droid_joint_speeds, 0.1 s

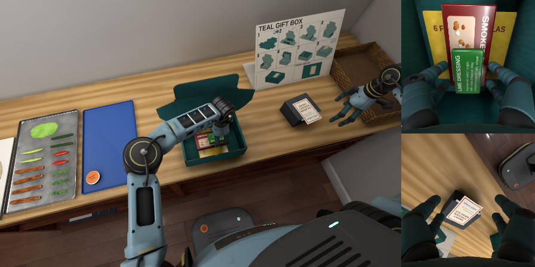R joints 118 88 -113 90 -83 90 43, 431 -506 1021, 9 11 -99, -76 66 1, 90, tips 18 -53 131, 19 52 131, -19 53 131, -19 -53 131. L joints 94 3 -109 72 -80 73 66, 490 -34 915, 0 0 -100, 100 -1 0, 65, tips 19 41 131, 19 -41 131, -19 -41 131, -19 41 131. Torso joints 721. Base. Camera 171 106 1681, 41 -8 -91, -24 -97 -2

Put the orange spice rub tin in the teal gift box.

[0.00, 0.00, 0.00, 0.00, 0.00, 0.00, 0.00, 0.20, 0.000, 0.000, 0.000, 0.000, 0.000, 0.000, 0.000, 0.000, 0.000, 0.000, 0.000, 0.000, 0.24, 0.14, 0.15, 0.18, 0.12, 0.21, 0.02, 0.41, 0.000, 0.000, 0.000, 0.000, 0.000, 0.000, 0.000, 0.000, 0.000, 0.000, 0.000, 0.000, 0.000, 0.000, 0.000, 0.00]
